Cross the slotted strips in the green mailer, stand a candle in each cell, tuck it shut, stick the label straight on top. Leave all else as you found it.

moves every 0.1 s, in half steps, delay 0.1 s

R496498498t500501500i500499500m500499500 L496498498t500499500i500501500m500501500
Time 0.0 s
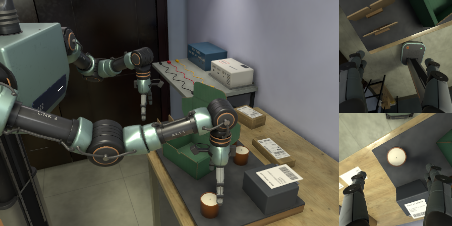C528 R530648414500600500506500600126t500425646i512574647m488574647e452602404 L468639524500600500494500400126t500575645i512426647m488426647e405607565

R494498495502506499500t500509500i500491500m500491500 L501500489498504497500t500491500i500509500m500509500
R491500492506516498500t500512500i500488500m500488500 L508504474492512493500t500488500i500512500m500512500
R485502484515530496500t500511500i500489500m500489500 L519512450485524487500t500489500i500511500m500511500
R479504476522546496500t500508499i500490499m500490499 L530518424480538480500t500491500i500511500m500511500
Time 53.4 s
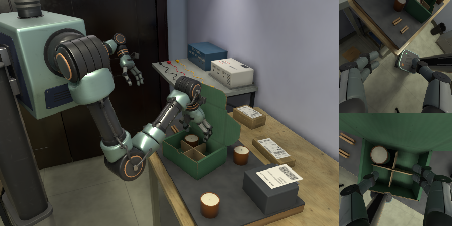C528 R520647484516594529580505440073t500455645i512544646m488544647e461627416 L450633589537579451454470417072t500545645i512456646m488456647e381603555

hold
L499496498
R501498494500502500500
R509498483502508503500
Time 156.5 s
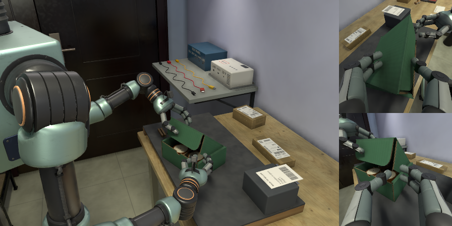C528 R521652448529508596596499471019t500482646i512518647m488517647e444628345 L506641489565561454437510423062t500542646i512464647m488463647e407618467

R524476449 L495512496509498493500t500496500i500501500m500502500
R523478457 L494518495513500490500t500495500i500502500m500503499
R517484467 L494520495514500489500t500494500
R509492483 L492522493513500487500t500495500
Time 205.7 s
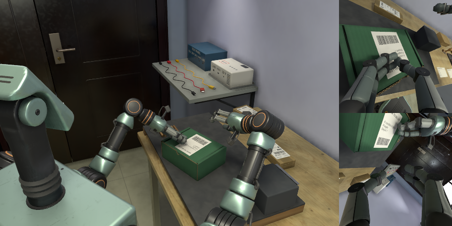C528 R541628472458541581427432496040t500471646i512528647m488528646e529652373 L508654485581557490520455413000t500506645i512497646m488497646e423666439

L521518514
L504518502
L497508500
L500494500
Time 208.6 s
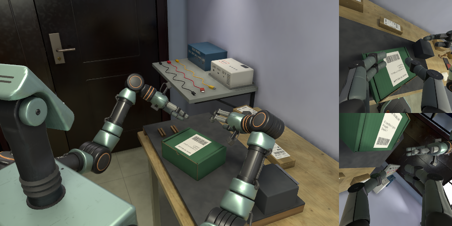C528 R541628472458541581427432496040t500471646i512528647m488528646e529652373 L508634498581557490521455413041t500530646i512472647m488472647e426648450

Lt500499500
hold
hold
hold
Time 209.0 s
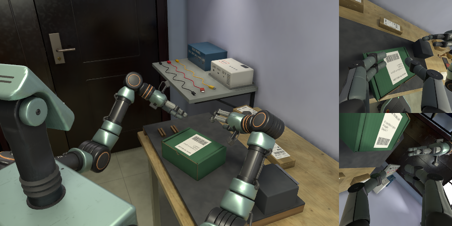C528 R541628472458541581427432496040t500471646i512528647m488528646e529652373 L507633498581557490520455413040t500529646i512472647m488472647e425648451

hold
hold
hold
hold
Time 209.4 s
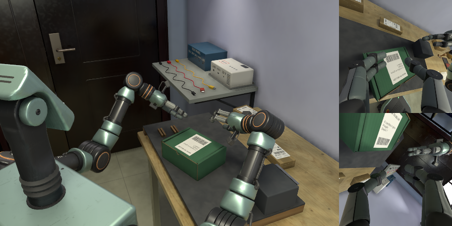C528 R541628472458541581427432496040t500471646i512528647m488528646e529652373 L507633498581557490520455413040t500529646i512472647m488472647e425648451

done
